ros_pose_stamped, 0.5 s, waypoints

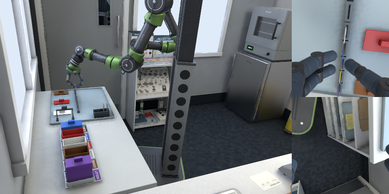R 225 -176 128, 35 18 -92, 87 30 39, 126, tips 0 -75 146, 12 74 147, -12 74 147. L 580 56 115, -8 -2 -100, 94 34 -8, 11, tips 0 15 145, 12 -14 147, -12 -14 146. Base. Camera 136 1503 746, -2 -90 -43, -100 -1 7
right_pose: {position: {x: 0.2255, y: -0.1757, z: 0.1277}, orientation: {x: 0.562, y: 0.802, z: 0.178, w: 0.093}}
right_gripper: {position: 0.1261}
right_thumb: {thumb_x: 0.0000, thumb_y: -0.0749, thumb_z: 0.1456}
right_index: {index_x: 0.0115, index_y: 0.0737, index_z: 0.1467}
right_middle: {middle_x: -0.0115, middle_y: 0.0737, middle_z: 0.1467}
left_pose: {position: {x: 0.5803, y: 0.0558, z: 0.1146}, orientation: {x: -0.572, y: -0.819, z: 0.031, w: 0.029}}
left_gripper: {position: 0.0113}
left_thumb: {thumb_x: 0.0000, thumb_y: 0.0148, thumb_z: 0.1451}
left_index: {index_x: 0.0115, index_y: -0.0135, index_z: 0.1467}
left_middle: {middle_x: -0.0115, middle_y: -0.0137, middle_z: 0.1462}
base: {forward: 0.0000, left: 0.0000, turn_left: 0.000}

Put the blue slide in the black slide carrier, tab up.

right_pose: {position: {x: 0.2248, y: -0.1752, z: 0.1280}, orientation: {x: 0.562, y: 0.802, z: 0.178, w: 0.094}}
right_index: {index_x: 0.0115, index_y: 0.0736, index_z: 0.1468}
right_middle: {middle_x: -0.0115, middle_y: 0.0736, middle_z: 0.1468}
left_pose: {position: {x: 0.5838, y: 0.0514, z: 0.0869}, orientation: {x: -0.576, y: -0.817, z: 0.028, w: 0.016}}
left_gripper: {position: 0.0114}
left_thumb: {thumb_x: 0.0000, thumb_y: 0.0133, thumb_z: 0.1451}
left_index: {index_x: 0.0115, index_y: -0.0116, index_z: 0.1467}
left_middle: {middle_x: -0.0115, middle_y: -0.0123, middle_z: 0.1462}
base: {forward: 0.0002, left: -0.0002, turn_left: 0.000}
